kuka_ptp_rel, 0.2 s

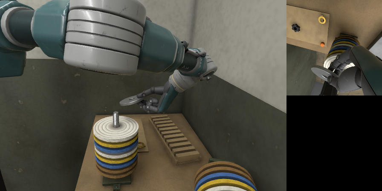R joints 91 66 -106 89 132 -88 68, 424 -223 295, -59 79 -17, 13 -12 -98, 3, tips 15 38 124, 24 56 125, 6 55 125, -10 43 56, -22 42 51. Torso joints 776. Base. Camera 135 -718 527, 48 80 -36, 86 -50 4

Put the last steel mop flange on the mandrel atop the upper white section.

PTP_REL {A1 -3.17, A2 10.35, A3 0.41, A4 4.21, A5 7.02, A6 1.67, A7 1.30}
GRIP(0.4)
